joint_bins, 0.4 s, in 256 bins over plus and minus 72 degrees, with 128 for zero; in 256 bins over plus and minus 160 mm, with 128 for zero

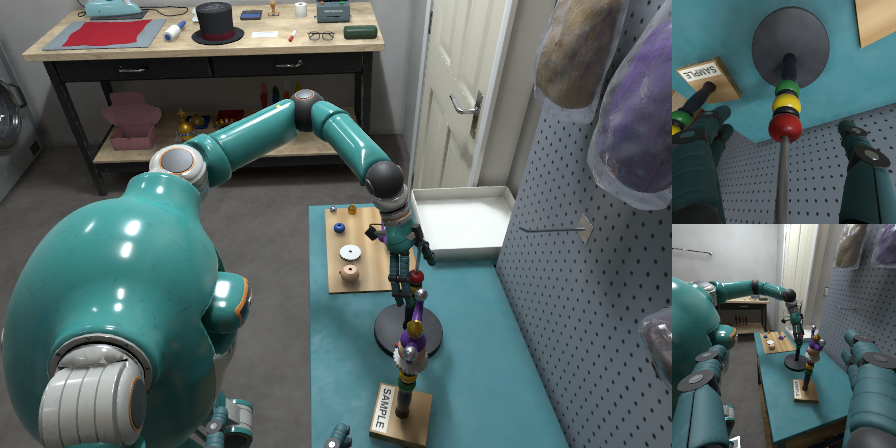R joints 15 46 61 127 -43 89 -120, 266 -306 410, 32 95 -7, 94 -31 13, 126, tips 0 -75 146, 12 74 147, -12 74 147. L joints 96 64 -73 110 -96 66 125, 525 109 192, 31 -26 -91, 58 82 -4, 120, tips 0 71 147, 12 -66 148, -12 -66 148. Torso joints 456. Base. Camera 323 -564 934, 4 76 -65, 100 -6 -1

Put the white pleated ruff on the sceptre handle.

128 128 128 128 128 128 128 255 128 128 128 128 128 128 128 128 128 128 128 128 128 128 128 128 246 128 122 127 128 133 127 128 133 127 128 128 128 128
